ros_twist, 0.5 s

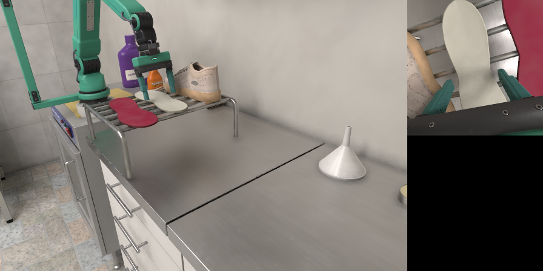R 501 76 166, 21 3 -98, -6 -100 -5, 83. Camera 1320 -330 426, -75 52 -42, 59 81 -5

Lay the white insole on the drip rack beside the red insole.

twist: {linear: {x: -0.179, y: -0.026, z: 0.154}, angular: {x: -0.04, y: 0.26, z: 0.00}}
gripper: {position: 0.108}
